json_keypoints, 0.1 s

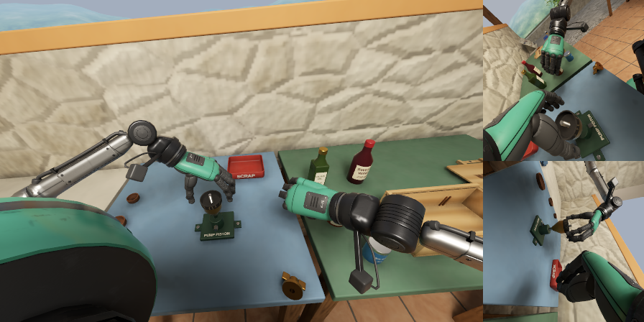R 441 133 936, 57 40 -72, -35 91 24, 0, tips 15 42 124, 21 51 126, 4 50 125, -12 51 122, -28 53 109. L 331 314 957, 0 0 -100, -60 80 0, 86, tips 15 4 124, 21 -98 125, 4 -97 125, -12 -98 122, -27 -94 107. Base. Camera 134 51 1302, 64 49 -59, 56 -83 -8
{"right": {"points": [372.7, 84.6, 1022.1, 444.4, 124.0, 933.8, 437.5, 142.2, 938.6], "thumb": [14.5, 41.8, 123.7], "index": [21.4, 51.4, 125.8], "middle": [4.1, 50.2, 125.0], "ring": [-12.4, 51.0, 121.5], "little": [-27.7, 53.1, 109.2]}, "left": {"points": [331.4, 314.5, 1076.7, 299.3, 357.1, 956.8, 362.8, 271.9, 956.6], "thumb": [15.1, 3.7, 124.5], "index": [21.0, -97.6, 125.4], "middle": [4.1, -97.5, 125.2], "ring": [-12.4, -98.1, 121.6], "little": [-27.3, -94.5, 107.1]}, "base": [0.0, 0.0, 0.000]}

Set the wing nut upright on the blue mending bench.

{"right": {"points": [372.8, 81.5, 1015.8, 430.2, 114.8, 915.3, 425.4, 133.4, 920.7], "thumb": [15.4, 45.6, 122.6], "index": [21.0, 48.1, 124.7], "middle": [4.3, 49.6, 124.1], "ring": [-12.4, 51.4, 121.6], "little": [-27.6, 53.0, 109.2]}, "left": {"points": [331.4, 314.6, 1076.7, 299.3, 357.2, 956.8, 362.8, 271.9, 956.6], "thumb": [15.2, 3.9, 124.4], "index": [20.9, -97.4, 124.9], "middle": [4.1, -97.6, 125.2], "ring": [-12.5, -97.7, 121.6], "little": [-28.1, -97.8, 105.3]}, "base": [-0.1, -0.1, 0.000]}
